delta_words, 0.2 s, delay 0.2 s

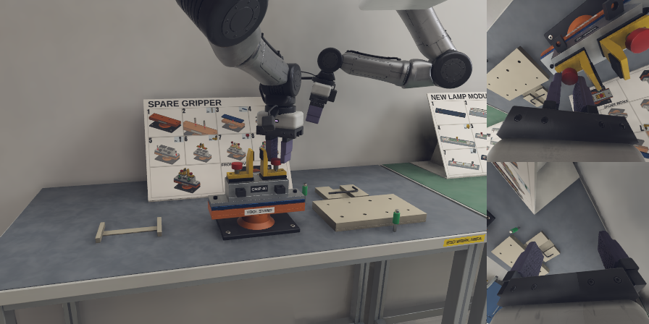R 219 183 1135, -22 97 5, 20 0 98, 94. L 83 225 818, 0 100 0, -87 0 49, 23. Base. Camera 392, 0 28 96, 100 0 0

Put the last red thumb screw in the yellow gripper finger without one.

R right 0 L right 7 near 8 cw 41 close 23 B500500500
